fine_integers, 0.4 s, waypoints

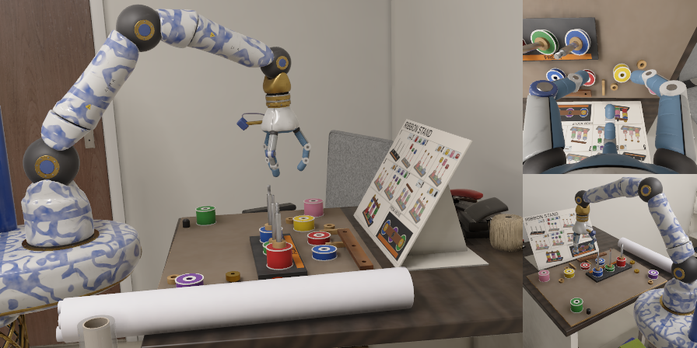R 587 5 183, 4 2 -100, 72 69 4, 68, tips 0 -42 146, 36 21 147, -36 21 146. Base. Camera 68 -1286 449, 33 92 -20, 94 -35 -5
58727,472,18332,12172,28662,496,6812,0,-4224,14643,3645,2110,14651,-3603,2124,14635,0,0,0

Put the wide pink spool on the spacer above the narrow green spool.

69666,11060,11660,11785,27722,1398,6978,0,-4205,14638,3760,2187,14647,-3745,2133,14642,6,6,0
